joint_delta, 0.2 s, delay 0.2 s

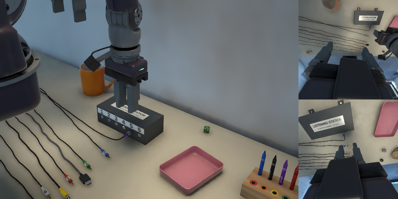R joints -21 33 45 89 -2 14 15, 380 -69 131, -1 -2 -100, 14 -99 1, 30. L joints -14 9 17 122 0 31 14, 350 115 324, 0 0 -100, 0 -100 0, 94. Torso joints 816. Camera -55 -641 567, 57 64 -51, 75 -66 0

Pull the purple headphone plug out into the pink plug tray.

R484581500436539477471500 L533494502507495498472500
